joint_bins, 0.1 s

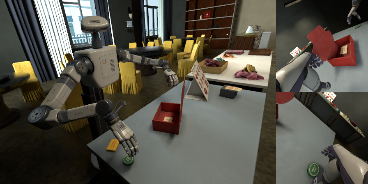R joints 8 59 -13 116 37 -71 42, 503 -375 90, 0 0 -100, 98 -17 0, 88, tips 15 -5 124, 21 98 126, 4 98 126, -13 99 121, -28 99 105. L joints 21 70 -26 114 90 -39 -24, 519 261 171, 25 -25 -94, -65 68 -35, 62, tips 15 -8 125, 21 -85 125, 4 -85 125, -13 -86 122, -28 -88 109. Torso joints 694. Base. Camera 830 -783 597, -47 79 -40, 87 48 -8

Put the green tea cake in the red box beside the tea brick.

127 129 128 127 128 129 128 235 128 128 128 128 128 128 128 128 128 128 128 128 128 128 128 128 128 128 128 128 128 127 163 128 128 128 128 128 128 128 128 128 128 128 128 128 128 128 128 128 128 128
